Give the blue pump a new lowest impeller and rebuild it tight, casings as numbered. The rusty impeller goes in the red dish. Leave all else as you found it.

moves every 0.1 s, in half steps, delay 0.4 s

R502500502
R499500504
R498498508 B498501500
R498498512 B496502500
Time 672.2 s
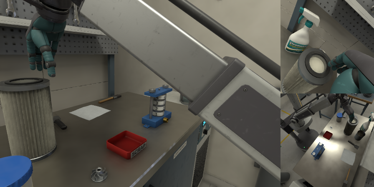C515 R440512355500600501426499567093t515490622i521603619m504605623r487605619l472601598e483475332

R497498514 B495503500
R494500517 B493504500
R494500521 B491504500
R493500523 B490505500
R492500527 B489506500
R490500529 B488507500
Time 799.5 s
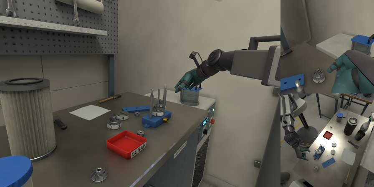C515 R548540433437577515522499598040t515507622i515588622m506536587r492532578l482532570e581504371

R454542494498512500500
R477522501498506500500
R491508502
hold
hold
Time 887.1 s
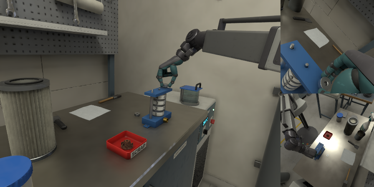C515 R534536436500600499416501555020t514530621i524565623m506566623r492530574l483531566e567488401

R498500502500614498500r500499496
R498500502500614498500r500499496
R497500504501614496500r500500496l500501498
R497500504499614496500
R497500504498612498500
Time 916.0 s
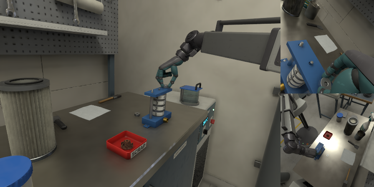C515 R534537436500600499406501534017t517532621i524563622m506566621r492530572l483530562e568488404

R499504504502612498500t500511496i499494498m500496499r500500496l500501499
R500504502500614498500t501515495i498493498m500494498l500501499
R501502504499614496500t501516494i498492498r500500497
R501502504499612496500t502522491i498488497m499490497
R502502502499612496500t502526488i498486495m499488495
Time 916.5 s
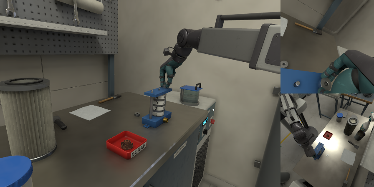C515 R533536436499600499480500598019t516531621i524563623m506567622r492529567l483530557e552488387

R502502502498614498500t502527488i498485496m499487495r500500498
R502502502498614498500
R502500500498594498500
R500500500498552498500t502525489i498487496m500488496
Rt502522491i498489497m500490497
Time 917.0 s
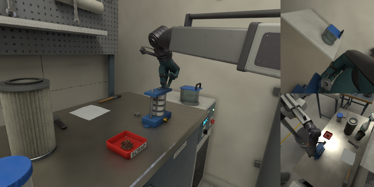C515 R533537437499600500574501567018t516532621i524563622m506566622r492529565l483531556e527488397

Rt501514495i498493498m500494498r500500498
Rt501515495m500493498
Rt501509497i499495499m500496499r500500499
R500500498498498500500t500502500i500498500m500499500r500500501
R500500498498496500500t500500499i501500500m500500499
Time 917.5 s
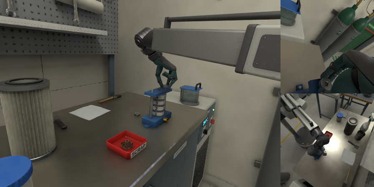C515 R533537437500600501598500519018t515531621i524562623m506567622r492528564l483531556e521488407

Rt499500500m500501500
Rt499500500i500501500r500500499
Rt499499500m500501500r500500499
Rt500496500i500505500m500504500
Rt500491500i499510499m500508500r499501504l500500502
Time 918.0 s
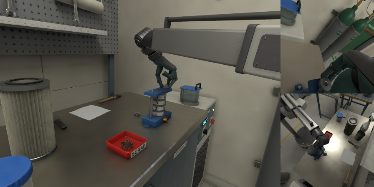C515 R534537437500600500598500520021t516530621i525564623m506568622r492528565l483531557e521488407

Ri499511499m500508501r499501506l500500509
R500494502i499506499m500504500l500500507
R498476502m500501500r500502508l499501509
R485462501500496500500m500499500r500502506
R457468499500486500500r500501503l500501506
R429482497500476500500r500501502l500501504
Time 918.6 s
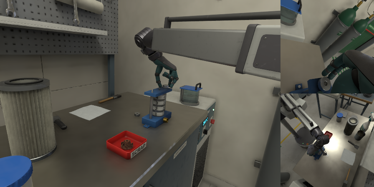C515 R534537437500600500598500521039t515521622i524575623m506576623r492529570l483531561e521488407

R409494495500470500500
R405506496502466500500
R409526497502462502500
R421550498500458502500
R443572498500456500500
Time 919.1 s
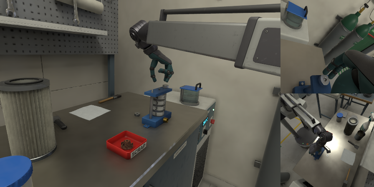C515 R523530436500600500595500532040t515520622i524575623m506576623r492531577l482532570e510482404

R467590501500458500500
R485596501502462502500
R496590501502468502500
R502568500500476502500
R502546500500484502500
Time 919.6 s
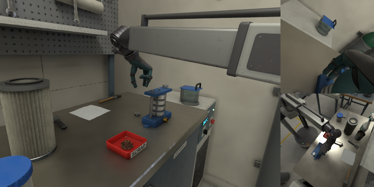C515 R502542436501600500576500565040t515520622i524575623m506576623r492532578l482532570e500495396

R502522500
hold
hold
hold
hold
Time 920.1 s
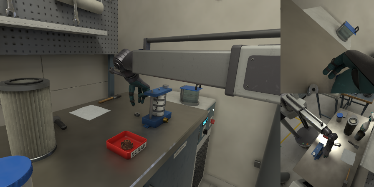C515 R501560436500600500559500580040t515520622i524575623m506576623r492532578l482532570e504509393

R502518500
R502536500
R502544502
R502542502
R502536500
R500526500t500501500m500499500
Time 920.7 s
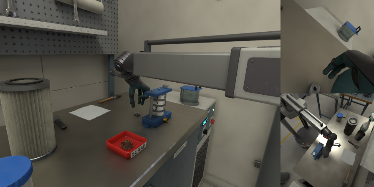C515 R501563436500600500560500580040t515520622i524575623m506576623r492532578l482532570e504512392

R500516500t500505500i500497500m500495500
R500508502t500508500i500493500m500492500
Rt500510500i500490500m500490500
Rt500503500m500495500
Rt500503500i500497500m500496500
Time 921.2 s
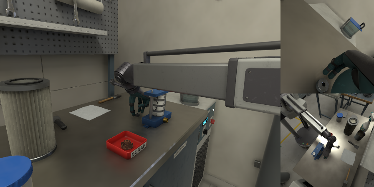C515 R502572436500600500560500580040t515520622i524575623m506575623r492532578l482532570e504519393

R500500500t500500499i500502500m500499500
Rt500505499i499500500m500497499r500499499l501500499
Rt501510497i499497499m500495498r500499496l501499496
R500498500t501511497i499495499m500494498l502499496
R502488500r500499496l502499496
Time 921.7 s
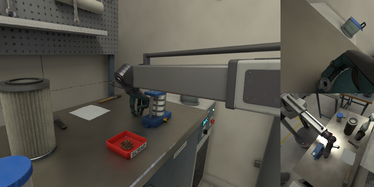C515 R502573436500600500560500580023t515528622i524566623m506566623r492532578l482532570e504520393

R502474500500498500500t500510497m500493497r500499496l502500496
R502464498500484500500t500506499i500498500m500495499r500499496l501499496
R503458495500466500500r500499496l501499496
R506454493500454500500r500499496l501500496
R508454493500450500500t500508498i500497500m500494498r500499496
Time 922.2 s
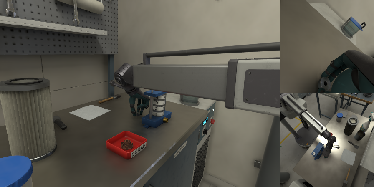C515 R502571436500600500559500580021t516530621i523565622m506566623r492530574l483531565e505517392

R508454493500448500500t500509497i500496499m500494497r500499496l500500498
R506452491500446502500t500511497m500493497r500499496l500500498
R506452491500446502500r500500496
R508452493502446502500t501512496i499495499m500492497l500501499
R506454491500446500500r500500497
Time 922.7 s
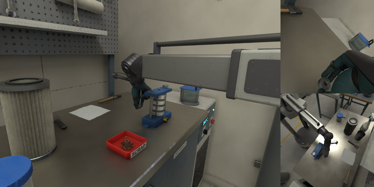C515 R503560434500600500528500596021t515530622i524565623m506565623r492529568l484531559e516507387

R506454491500446500500
R506458491500446502500
R508460489500448502500
R509462488500446500500
R511466486500446500500
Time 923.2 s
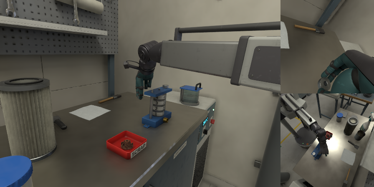C515 R504547431500600500478500597020t516530622i524565623m507565623r492529565l483531557e530496385

R512470484500446502500
R512474484498446502500
R514476481498446500500
R517478479498446500500
R518482473498446500500
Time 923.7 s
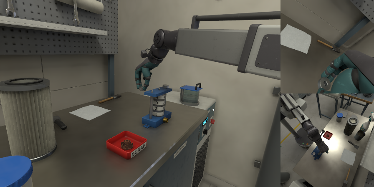C515 R507537428500600501434499575020t516530622i524565623m507565623r492528564l483531557e542488389

R520488472498446500500
R521492470498446500500
R521496468498448500500
R523502468498452500500
R520504472498458500500
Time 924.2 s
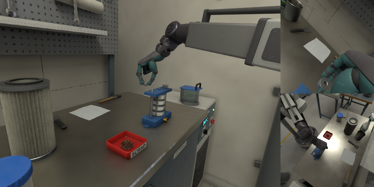C515 R511531422500600501406500535020t516530622i524565623m507565623r492528564l483531557e550483394

R512504482498474500500
hold
Rt500510497i499496499
Rt500508498i500497500m499494498r499501499
R500502500
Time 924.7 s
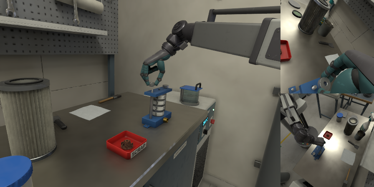C515 R516530414499600501400499493020t516530622i524565623m507565623r492528564l483531557e554483397

R500510500
R500518502l501500501
R498518502
R498516500
R500514500
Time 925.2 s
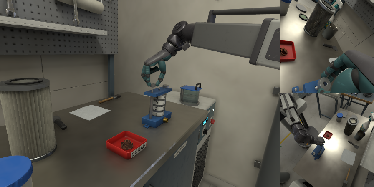C515 R517531413500600500400500491020t515530622i524565623m506565623r492529564l483531557e554484397

R500512502
R500506502
hold
Rt501510497i499497499m500493498
Rt501511497i499496499
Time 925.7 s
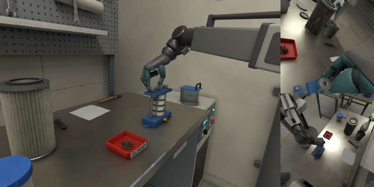C515 R517535413500600500400500491020t515530622i524564623m506565623r492529564l483531557e554488397

R500502502500506500500t501512497m500492498
R498504502500546498500
R498504500498588498500t501512496i499495499r500500498
R498504500500608500500t500511496i499496499
R498504500500612500500t500510497m499493497
R498504500500614498500i499497499
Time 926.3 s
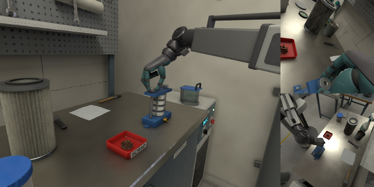C515 R517535413500600500400500504020t516530622i524564623m506565623r492529564l483531557e555488394

R498504502500614498500t501511497i499496499m500492497
R498504502502614498500
R498504502502614498500
R498504502500614498500
R498502502501614496500
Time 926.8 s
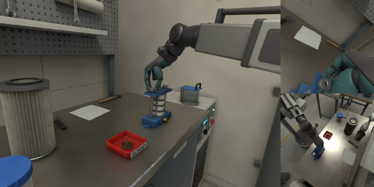C515 R516535413500600499451501587020t515530622i523564623m506565623r492529564l483531557e547488371

R500502502501614496500
R500502502500612498500
R498502502498612498500
R497502504498606498500t501509497i500497499m499494498r500500499
R498502502498566498500t500503499i500499500m500498499l501500500
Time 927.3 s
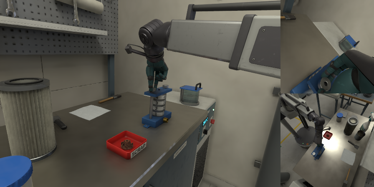C515 R516535413499600500550501587020t515530622i523564623m507565623r492529564l483531557e522487369

R500502502498516498500t501500500i500501500m501500500r499500500l499500500
R500502500498458500500t501499500m501500500r499500500l500500501
R500502500500414500500t501499500i500501500m500501500r500500499l500500501
R500502498500394500500t500499500i500501500r501500500l501500500
R500500500502388502500t499497500i500503500m500503500
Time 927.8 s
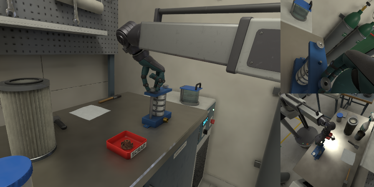C515 R516536414500600500593500536022t514529622i524565623m507566623r492529564l483531556e508487382

R500500500502388502500t499494500i500507500m500507499r500500503l500500502
R500498500502388502500r499501506l500499506
R502498500502388502500i500504500m500503500l500500510
R502500500502388502500l500500505
R502500500501388504500r500501503l500502508
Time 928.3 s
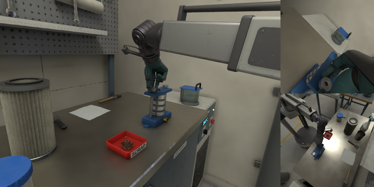C515 R516536413500600499528501596029t515525622i524569623m507570623r493529565l483531557e528488367

R502498502499388504500t500503500i500499500m500498500r499501507l500502507
R502498502499388504500t500505500i500496500m499495500
R500498502499388504500i500493500m499494500
R500498502499388504500t500504500i500496500m500494500
R501498504500396502500t500504500i500496500m500495500
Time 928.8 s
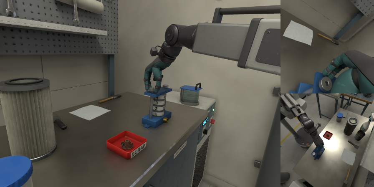C515 R517536413501600500432501574036t515522622i524573623m507573623r492531575l482531568e550488374

R501498504500432502500t500504500i500496500
R500498502498480502500t500501500i500499500m500498499r500500499
R500500498498540500500t501505498i499498499m500497498r500500497l501500498
R498500498498586500500t501509497i499496499m500495498r501499496l502499496
R498500498500608500500t501509497r501499496
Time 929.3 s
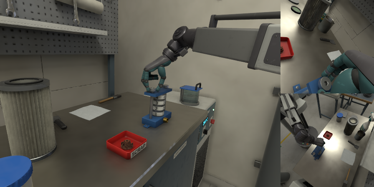C515 R517536414500600501400500494022t515529622i524567623m506566623r491531579l482532570e554488396

R498500500500612500500t502509497i499495499m500494498r500499496l502499496
R496500499500614500500t503510497i499494499m500493498r500499496l501499496
R496500501500614498500r500499496l501499496
R498500502502614498500r500499496l501499496
R498500502502614498500r500499496l501500496
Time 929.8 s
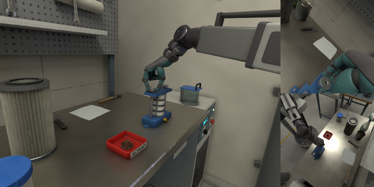C515 R517536413500600499420501560020t514530621i523566623m506565623r492530574l483531566e553488378

R496500501500614498500r500499496
R495500503500614498500r500499496
R497500504501614496500r500499496l500501498
R497500504501612496500
R497500504501612496500
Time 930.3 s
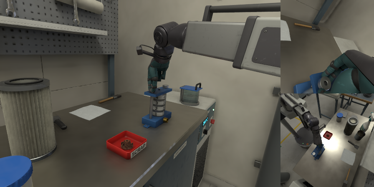C515 R517536413499600499510501599020t515530621i523566623m506565623r492529569l484530559e533488367

R497498504498606498500t501508498i500497500m500496499r500500498
R497498504498566498500t501503500i500499500m500499500r500501500
Rt501500500i500500499m500500499r500500501
Rt501499500i500501500m500500499
hold
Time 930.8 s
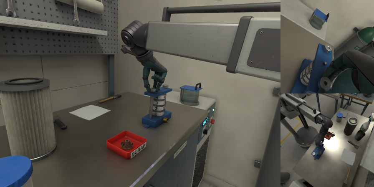C515 R516536413499600500590501544020t514530621i523565623m506565623r492528566l483531557e510488380

Rt501499500i500501500m500501500
Rt501497500i500503500m500503500
Rt501494500i500506500m500507500r500501503l500500502
Ri500505500r499502505l500499506
Rr499501505l499500507
R500500502500498500500m500501500r499502506l499501506
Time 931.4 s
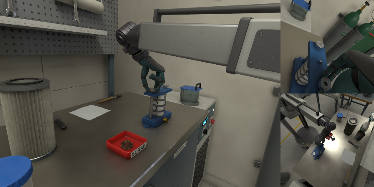C515 R516536414500600500594500535025t514528622i524567623m506567623r492528567l483531557e508488382

R500500500500464500500r500502505l499501504
R500502500500420502500r500501503
R502500498500396502500r500501503l500501506
R502500498502390502500
R500500500502388502500
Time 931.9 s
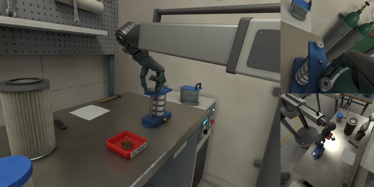C515 R516536414500600500592500538036t515522622i524573623m507573623r491530574l482531564e509488380

R500500500502386502500
R502498500502388502500
R502498500502388502500
R502498500502388502500
R502498500501388504500t500501500i500499500m500499500
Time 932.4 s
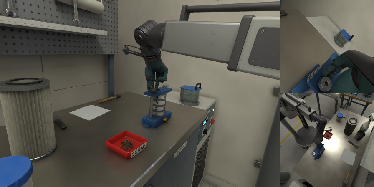C515 R516536413500600499522501598036t515522622i524573623m507573623r491531579l482532570e532488367

R502498502501388504500t500504500i500496500m500495500
R501500504499388504500t500505500i500495500m500495500
R499498504499388504500i500495500m500495500
R499498504499390504500t500504500i500495500m500495500
R502498502500422502500t500504500m500496500
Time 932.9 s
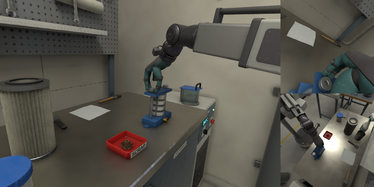C515 R517536413501600500428501570035t515522622i524572623m507573623r491532579l482532570e552488377

Rt500504500m500500499
R500500500498528500500t500502499m500498499r500500499
R498500500498580500500t501506498i499496499m500495498r500499496l501500498
R498500500500606500500t501509497i499494499m499492498l501499496
R498502500500612500500t501511497i499493499r500499496l502499496
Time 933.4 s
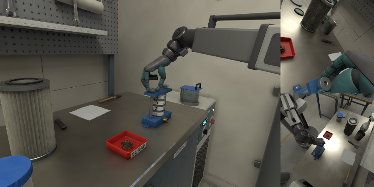C515 R517536413500600501400500492023t515528622i524566623m507566623r491532579l482532570e554488396

R498502500500614498500t502512496i499493498m499492497r500499496l502499496
R498500502500614498500m500492497r500499496l501500496
R498502502502612498500r500499496l501499496
R500502502502612498500r500499496l501499496
R500500502501612496500r500499496l501500496
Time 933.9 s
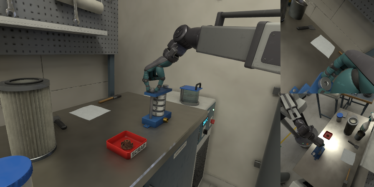C515 R517536413500600499424501565020t515530621i524564623m506566623r491531575l483531566e550488375

R498500502501614496500
R498500502501614496500r500499496
R498500502500614498500t500512496r500500496l500500498
R497500504498612498500
R499498504498610498500t501510497i499494499m500494498r500500497l500501499
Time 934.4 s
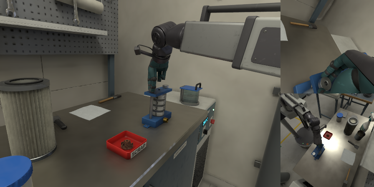C515 R516536413499600499516501599020t516530621i524564623m506566622r492529570l484530559e529488367

R500498502499574496500t501504499i500498500m500497499r500499500l500500501
R500498502498526498500t501500500i500501500m500500499r500500502
R500500500498468500500t501500500m500501500
R500500500498420500500t501499500i500501500
R500500500500396500500i500501500m500501500
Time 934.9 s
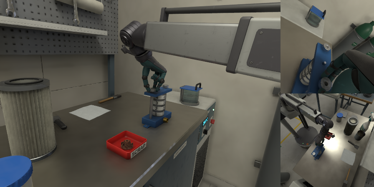C515 R516536414499600501592501539020t514530621i524564623m506566623r492529566l484531556e509488381

R500500500500390500500t500498500i500503500m500502500
R500500498500388502500t500495500i500505500m500505500r500500502l500500502
R500500498502386502500t500495500i500505500r500501504l499501505
R502500500502388502500i500504500r500502506l500500507
R502500500502388502500r499502507l499501509
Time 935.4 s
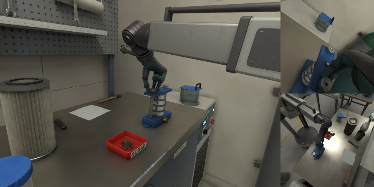C515 R516536414500600499559501580024t516528622i524566623m506568623r492529568l484530558e521488370

R502500502501388504500m500501500l499501507
R502498502501388504500t500501500m500499500r500501503l499502506
R502498502500388502500t499504500i500497500m500496500
R500498502500388502500
R499498504499386504500t500504500i500496500m500496500
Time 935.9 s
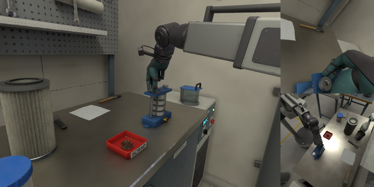C515 R516536413501600499462501592034t516523622i524572623m506572623r491531576l483531566e546488370

R501498504499390504500t500503500i500496500m500496500
R501498504499424504500t500503500m500496500
R500498502498468502500t500503500i500496500
Ri499500500m500499500
Rt501506498i499498499m500497498r500499497l501499498
